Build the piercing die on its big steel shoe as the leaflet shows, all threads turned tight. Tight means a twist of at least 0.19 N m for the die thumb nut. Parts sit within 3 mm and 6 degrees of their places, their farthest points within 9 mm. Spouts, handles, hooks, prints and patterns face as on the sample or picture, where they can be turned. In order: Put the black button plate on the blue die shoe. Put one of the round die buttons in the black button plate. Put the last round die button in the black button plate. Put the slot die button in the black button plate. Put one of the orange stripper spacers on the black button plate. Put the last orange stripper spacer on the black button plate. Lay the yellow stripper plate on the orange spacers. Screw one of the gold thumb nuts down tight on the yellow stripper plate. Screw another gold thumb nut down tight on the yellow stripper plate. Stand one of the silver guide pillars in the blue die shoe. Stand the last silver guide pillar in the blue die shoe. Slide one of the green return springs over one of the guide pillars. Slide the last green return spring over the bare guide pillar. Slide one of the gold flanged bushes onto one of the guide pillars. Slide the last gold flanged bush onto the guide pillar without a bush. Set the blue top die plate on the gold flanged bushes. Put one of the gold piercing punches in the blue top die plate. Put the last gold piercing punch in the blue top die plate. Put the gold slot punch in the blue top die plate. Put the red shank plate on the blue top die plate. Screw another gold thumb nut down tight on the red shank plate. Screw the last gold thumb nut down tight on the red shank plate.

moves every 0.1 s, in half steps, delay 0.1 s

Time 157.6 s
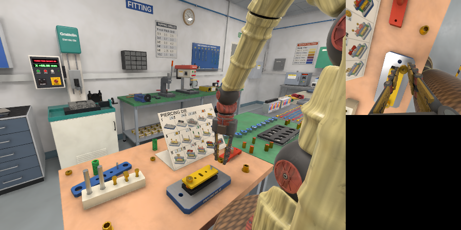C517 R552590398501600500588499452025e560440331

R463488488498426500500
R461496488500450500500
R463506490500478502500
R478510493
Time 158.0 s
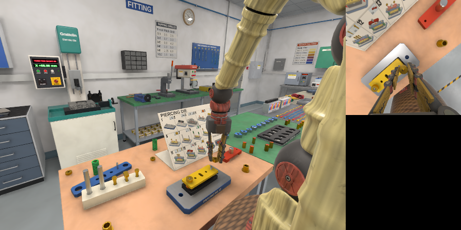C517 R545589396501600500600499499025e558440329

R494510496
hold
R504500498
hold
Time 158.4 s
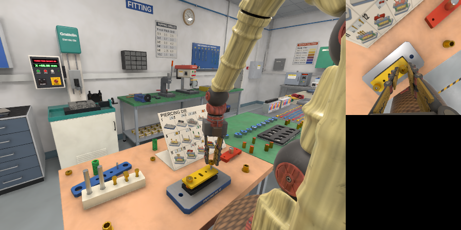C517 R542591395500600500600500501025e557440331

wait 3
R502498500
hold
hold
R502496500
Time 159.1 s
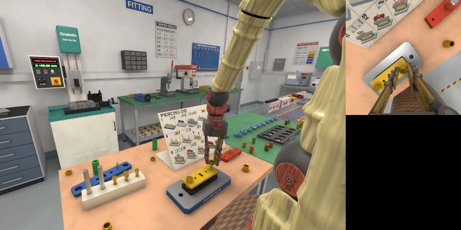C517 R542591395500600500600500501025e557440331

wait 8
R502502498
R502508496
R502512496
R502512498
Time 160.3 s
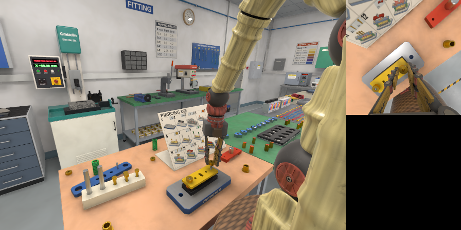C517 R542592395500600500600500501025e557441332

R502510498
R502510498
R502506498
R500504498
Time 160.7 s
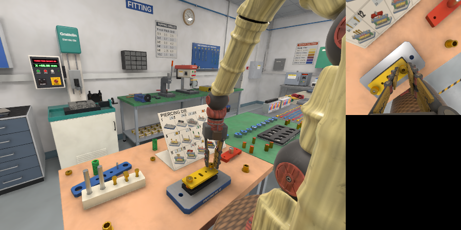C517 R542595395500600500600500501025e556442334

hold
hold
R502500498500526500500
R502500498502558500500
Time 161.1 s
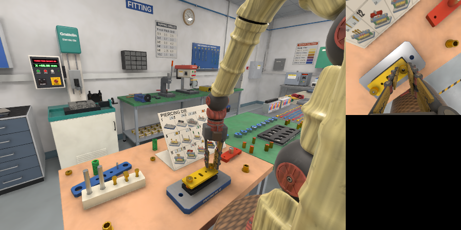C517 R542596395500600500600500501025e556442335

R502500498502586500500
R502500498500604500500
R502500498500614500500
R502500498502616498500
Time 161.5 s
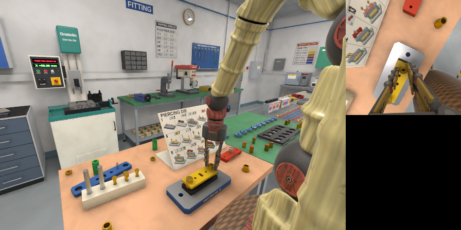C517 R542596395500600500585500448025e556442334

R502500498502616498500
R502500498500616500500
R502500498500616500500
R502500496502614500500
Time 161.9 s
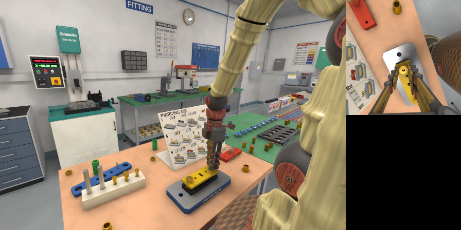C517 R542596395501600500519500402025e556442334

R502500496502614500500
R502500496502616500500
R502500496502616500500
R502500496502616500500
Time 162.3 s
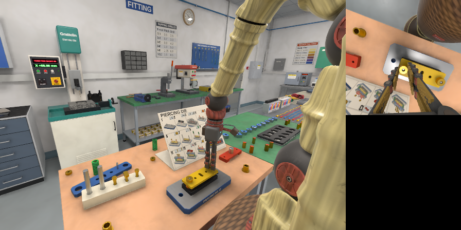C517 R542596395501600499441500420025e556442335

R502500494502616500500
R500500494502616498500
R500500494502614498500
R500500494502614498500
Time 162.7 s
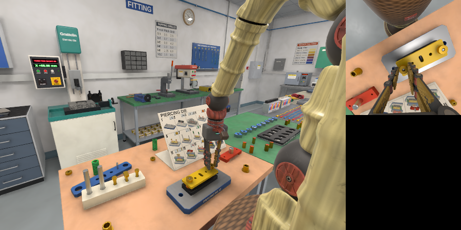C517 R542596395500600499401500490025e556442335

R500500496502616498500
R500500496500616498500
R500500496500616500500
R498500496500616500500
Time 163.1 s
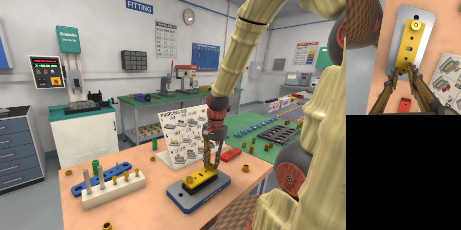C517 R542596395500600500425500566025e556442334

R498500496500616500500
R498500496500614500500
R498500498500614500500
R498500498502616500500
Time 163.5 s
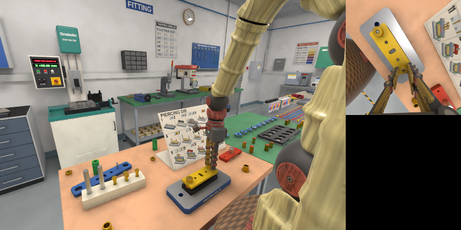C517 R542596395500600500498500600025e556442334

R498500498502616500500
R500500498500612500500
R500500498502596500500
R500500498502576498510
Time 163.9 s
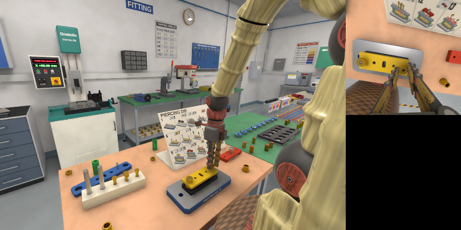C517 R542596395500600500572500570025e556443334

R500500498500544500508
hold
R500500498502504498500
hold
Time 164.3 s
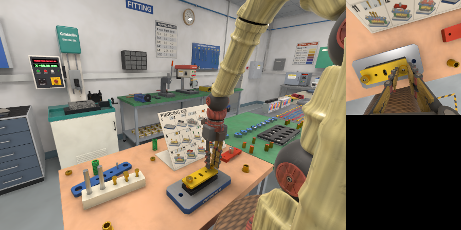C517 R542596395500600500592500540026e556443334

R502498498500500500500
hold
hold
hold
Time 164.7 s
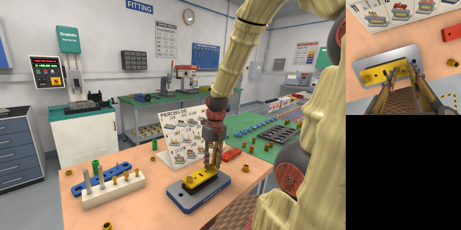C517 R542596395501600500592499540034e556443334

R500498498500472500500
R500498498500442500500
R502498498500414500500
R502496500500396500500
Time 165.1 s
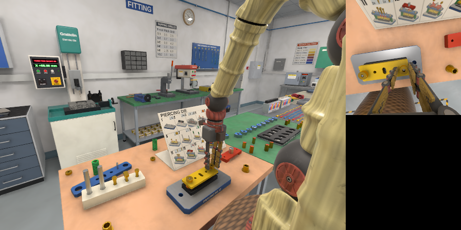C517 R542596395501600500582499557034e556443334

R502496500498388500500
R502498498498386500500
R502498498498386500500
R502498498500386500500
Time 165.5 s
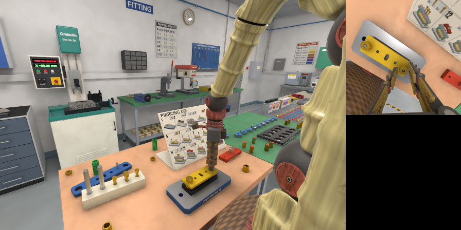C517 R542596395501600500518500598034e556443335

R502496498500386500500
R502498498498386500500
R502496498498384500500
R502498500498384500500
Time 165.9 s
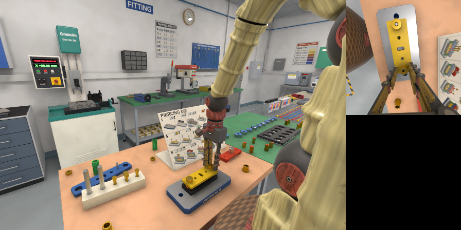C517 R542596394501600500440501580034e556442334

R502498498498386500500
R502498498498386500500
R502496498500386502500
R502496500500386502500
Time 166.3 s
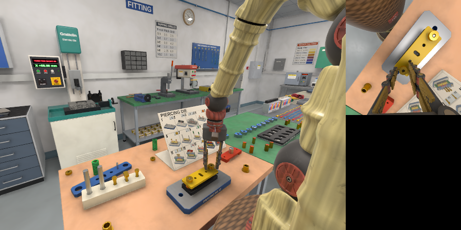C517 R542596394501600500400501509034e556442335

R502498500500386500500
R500498500500386500500
R500498498498386500500
R502496498500386500500
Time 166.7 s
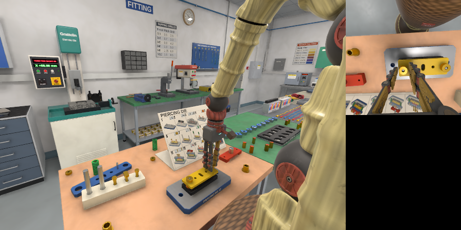C517 R542596395501600500426500433034e556442335

R502498500500386500500
R502498498500386500500
R500498498500384500500
R500496498500384500500
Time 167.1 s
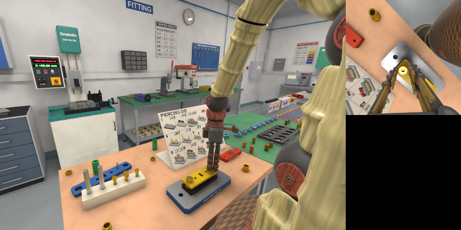C517 R542596395501600500500500400034e556442335

R502496500500386500500
R502496500500386500500
R502498500498386500500
R502498498498388500500
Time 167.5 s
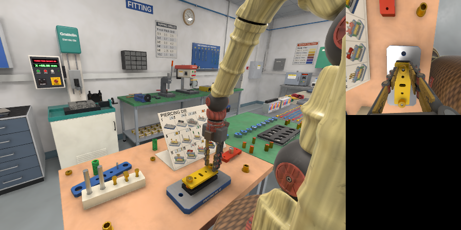C517 R542596395500600500574500433034e556442335

R502498498500404500500
R502498498500426500500
R500496498500458500500
hold
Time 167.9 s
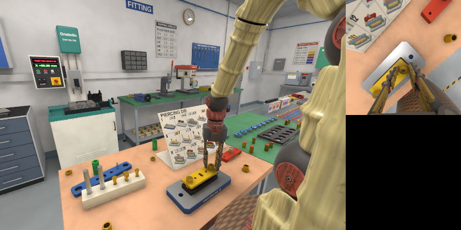C517 R542596395501600500600499496034e556442335

R502498498500498500500
R502498498500500500466
hold
hold
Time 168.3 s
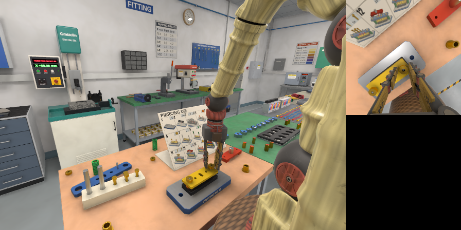C517 R542596395501600500600499503034e556442335

hold
hold
hold
hold
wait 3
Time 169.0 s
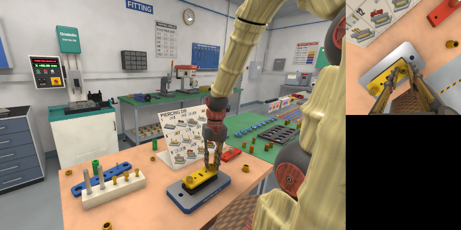C517 R542596395501600500600499502026e556442335

hold
hold
hold
hold
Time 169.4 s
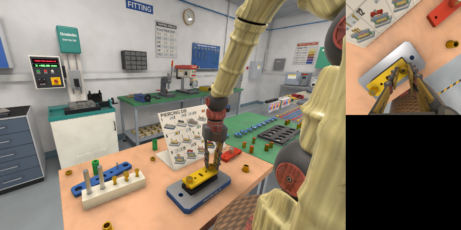C517 R542596395501600500600499502025e556442335

R502498498500528500500
R502498498502558500500
R502498498502586500500
R502498498502604500500
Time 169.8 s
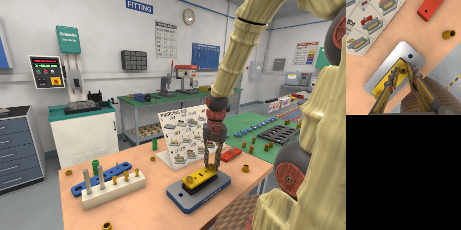C517 R542596395501600500597499475025e556442335

R502498498502612500500
R502498498502614500500
R502498498502614500500
R502498498502614500500
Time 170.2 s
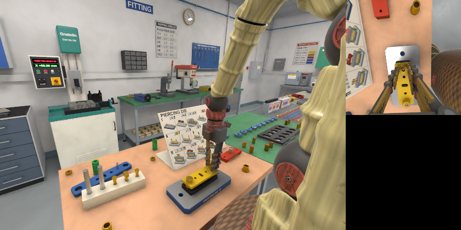C517 R542596395501600500549500413025e556442335

R502498498502614500500
R502498496502614500500
R502498496502614500500
R502498496502614498500
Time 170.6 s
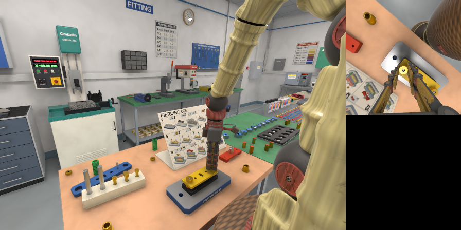C517 R542596395500600499469500405025e556442335

R502498496502614498500
R502498496502614498500
R502498496502616498500
R500498494502616498500
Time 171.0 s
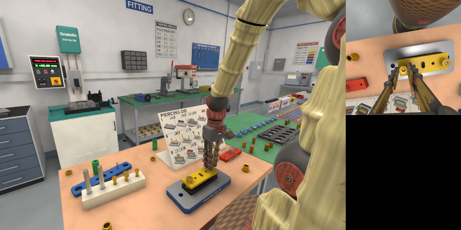C517 R542596395500600499409500459025e556443335

R500498494502614498500
R500498494502614498500
R500498496500614498500
R500498496500614498500
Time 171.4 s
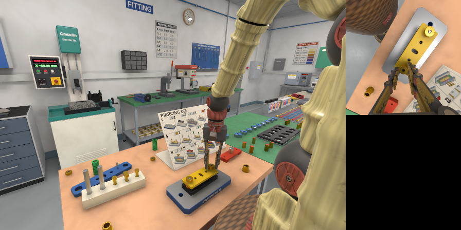C517 R542596395500600500408500540025e556443335

R500498496500614498500
R498498496500614498500
R498498496500614498500
R498498496500614498500
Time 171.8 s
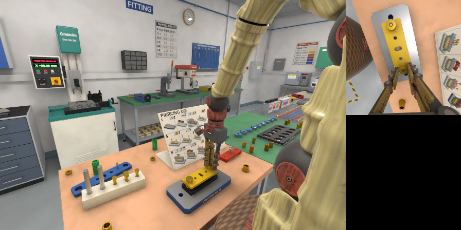C517 R542596395500600500467500594025e556443334

R498498498500614500500
R498498498500614500500
R498498498500614500500
R500498498500612500500
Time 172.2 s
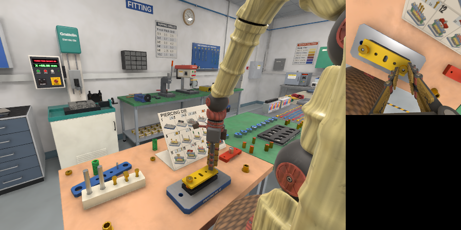C517 R542596395501600500547500588025e556443335

R500498498502596500500
R500498498502574500510
R500498498500542500508
R500498498500516500500
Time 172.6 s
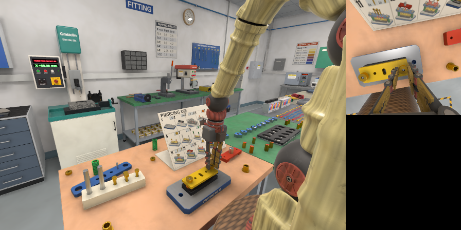C517 R542597395500600500590500543025e556443335

hold
hold
hold
hold
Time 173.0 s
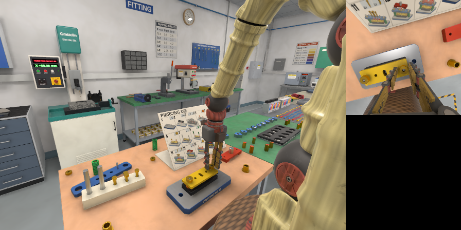C517 R542597394500600500591500540034e556443335

hold
R502496500500472500500
R502496500500442500500
R502498498500414500500
R500498498500396500500
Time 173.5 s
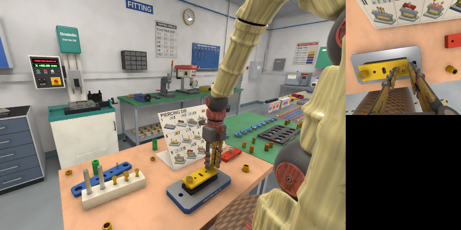C517 R542596395501600500582500558033e556443335

R500498498500388500500
R502496498498386500500
R502498498498386500500
R502498500500386500500
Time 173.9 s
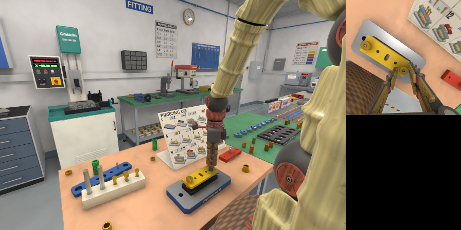C517 R542597394501600500517500599033e556443335

R502498498500386500500
R502496498498386500500
R502496498498386500500
R502498500498386500500
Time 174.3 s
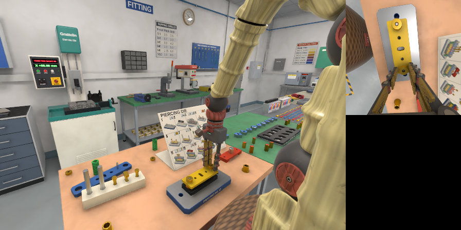C517 R542597394501600500439501579034e556443335

R502498498498384500500
R502498498500384500500
R502498498500386500500
R502496498498386500500
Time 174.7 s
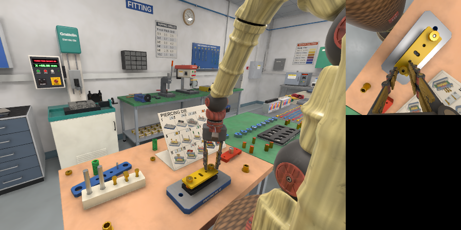C517 R542597395501600500400501508033e556443335

R502496500498386500500
R502498500500386500500
R502498498500386500500
R500498498498386500500
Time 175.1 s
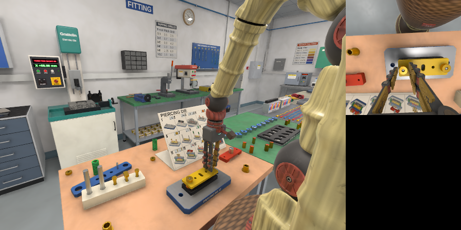C517 R542597395501600500427501432033e556442335

R500496500498386500500
R502498500500386500500
R502498500500386500500
R502498498498386500500
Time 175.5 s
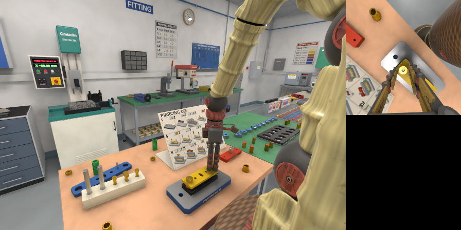C517 R542597395501600500501500400034e556442335

R500496498498384500500
R502496498500384502500
R502496498500386502500
R502498500500390500500
